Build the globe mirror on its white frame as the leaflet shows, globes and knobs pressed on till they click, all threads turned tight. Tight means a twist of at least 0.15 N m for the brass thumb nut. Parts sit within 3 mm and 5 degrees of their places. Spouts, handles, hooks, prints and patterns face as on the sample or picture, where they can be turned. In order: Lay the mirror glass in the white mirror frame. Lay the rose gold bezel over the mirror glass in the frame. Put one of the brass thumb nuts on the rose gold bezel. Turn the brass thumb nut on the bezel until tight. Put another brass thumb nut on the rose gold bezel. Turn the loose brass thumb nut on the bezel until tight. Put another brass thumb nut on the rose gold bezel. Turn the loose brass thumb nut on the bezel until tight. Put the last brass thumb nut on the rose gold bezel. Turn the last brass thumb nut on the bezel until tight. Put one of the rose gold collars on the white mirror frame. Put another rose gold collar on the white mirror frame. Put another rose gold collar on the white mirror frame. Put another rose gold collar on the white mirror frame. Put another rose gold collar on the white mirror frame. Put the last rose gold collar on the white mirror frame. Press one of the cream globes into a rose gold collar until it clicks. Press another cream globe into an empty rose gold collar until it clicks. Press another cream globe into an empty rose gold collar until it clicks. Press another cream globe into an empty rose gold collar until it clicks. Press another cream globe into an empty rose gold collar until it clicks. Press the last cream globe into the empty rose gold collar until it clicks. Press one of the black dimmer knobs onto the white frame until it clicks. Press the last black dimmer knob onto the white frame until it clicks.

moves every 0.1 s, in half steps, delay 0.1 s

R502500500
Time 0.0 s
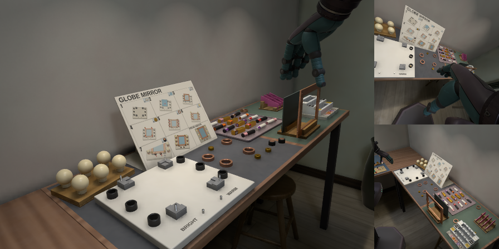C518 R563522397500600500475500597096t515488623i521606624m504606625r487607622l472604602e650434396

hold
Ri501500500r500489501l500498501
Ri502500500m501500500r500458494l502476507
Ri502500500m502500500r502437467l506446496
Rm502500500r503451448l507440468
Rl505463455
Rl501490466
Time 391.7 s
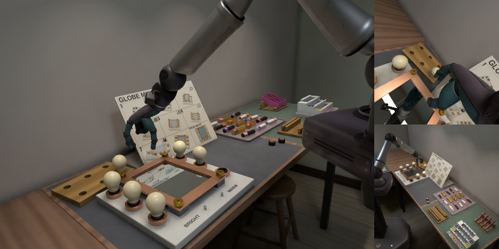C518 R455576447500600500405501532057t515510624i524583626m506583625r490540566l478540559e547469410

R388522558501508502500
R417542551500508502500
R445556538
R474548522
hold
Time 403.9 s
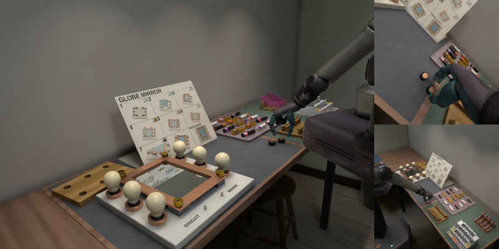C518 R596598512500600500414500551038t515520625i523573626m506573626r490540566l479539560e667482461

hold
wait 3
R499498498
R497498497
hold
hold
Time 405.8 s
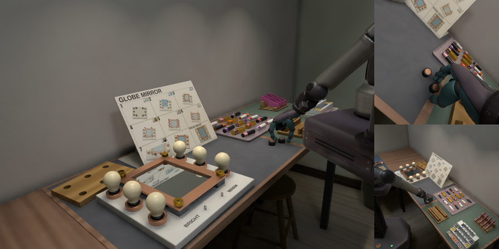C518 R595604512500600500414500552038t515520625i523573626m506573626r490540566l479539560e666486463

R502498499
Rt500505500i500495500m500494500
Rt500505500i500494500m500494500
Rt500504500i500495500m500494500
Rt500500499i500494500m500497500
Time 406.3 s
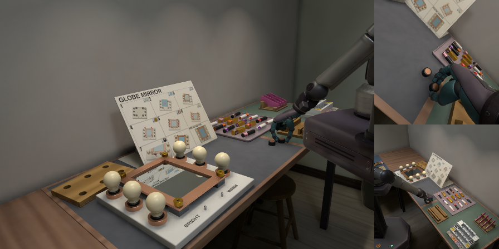C518 R595603512500600500414500551023t515526625i524565626m506564626r490540566l479539560e667486463

Rt500504499i500498500m500497499
Rt501513496i499496498m500495497r500500498l500500498
Rt502521494i499493497m500492496r500500497l501500497
R499494498t501516496i499494498m500493497r500500497
R494472490500496500500r500500497l501501497
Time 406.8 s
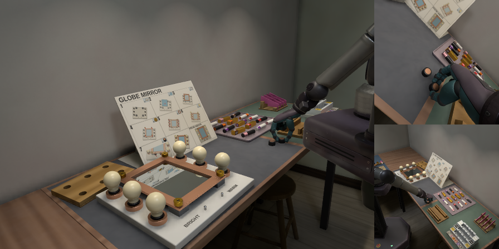C518 R596603512500600500414500552021t515528624i524564625m506564625r490540564l479539557e667486463

R485448478500490500500t501514496r500500497
R470430455500478500500r500500497l500500498e495448472
R455424435500468500500r500500497l500500498e493446469
R439428414500462500500e488450474
R430438404498458500500i499493498r500501497l500501498e487458480
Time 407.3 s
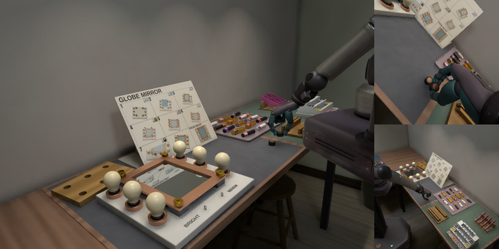C518 R587589501500600501406500535021t515528624i524564625m506564625r490540559l479540553e666477458

R425448396498458500500t501517496i499492498m500491497l500501498
R424458394500458500500t501518495i499491497m500491496
R423464389500458500500r499501499l500501499
R423470389500458500500t501516495i499492497l500501499
R423476389500456500500t501514496i499494498m499493497r500501499
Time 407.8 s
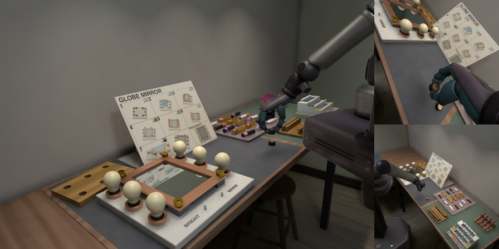C518 R571581479500600501400500505020t515528624i524563625m507564625r490541557l478542551e660470457

R421482389500456502500r500501499
R422486387500456502500r500502499
R422488385498458501500
R422490385498458500500
R420494387500458500500
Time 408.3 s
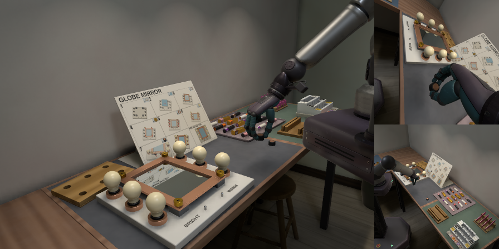C518 R555579456500600500403500474020t515528624i524564625m506564625r490543556l478542551e647467462

R420498387500458500500
R422502387500458500500
R422508387500458502500
R423514389500458502500
R423520389500458502500
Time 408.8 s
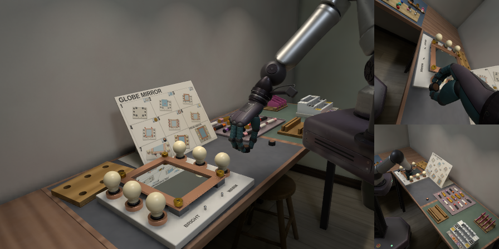C518 R540580436500600500414500449020t515528624i524564625m506564625r490543556l478542551e623467469

R423526389500458500500
R424532392500458500500
R430540395500460500500
R442546413500468502500t501516495i498493498m500492497
R458550431500476502500t502518495i498492498m500491497
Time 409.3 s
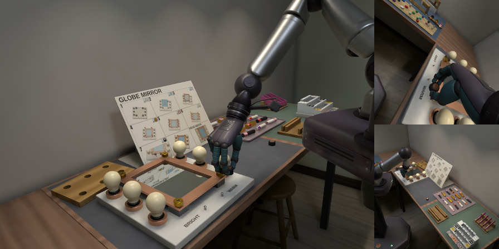C518 R524587414500600500432500426020t515528624i524564625m506564625r490543556l478542551e594474470

R475536459500486502500t502520494i498491498
R489520479t501517495i499492498m500492497
Rt501513496i499493498m500493497
hold
hold
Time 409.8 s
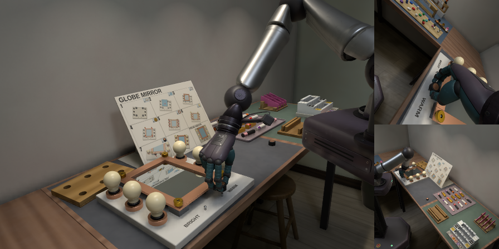C518 R521592409500600500437500422021t515528624i523564625m506564625r490543556l478542551e586478470

hold
hold
hold
R504498501
hold
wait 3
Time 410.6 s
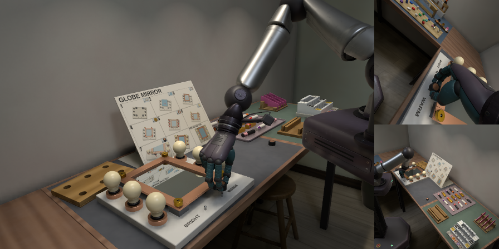C518 R521592409500600500437500422021t515528624i523564625m506564625r490543556l478542551e586478470

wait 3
R505508497
R507514498
R507518498
R505518497
R502518499
R502518499
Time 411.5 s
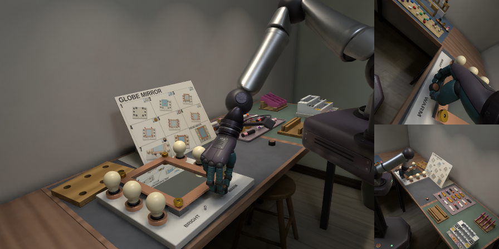C518 R521595409500600500437500422021t515528624i523564625m506564625r490543556l478542551e585481471

R502514499
hold
Rt501516496i499493498m500492498
Rt501518495i499492497m500491497
Rt502520494i499491497m500490496
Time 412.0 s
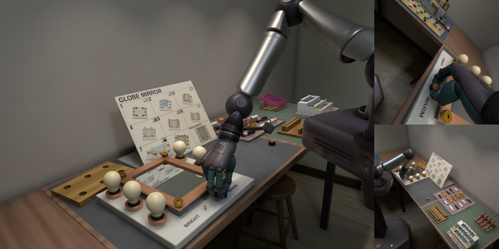C518 R521597409500600500437500422020t514529624i523564625m506564626r490543556l478542551e584482471

hold
Rt501510498i499495499m500495498
R502496499t501500500i499500500m500500501
Rt500498500i500502500m500502500
Rt500496500i500504500m500504500
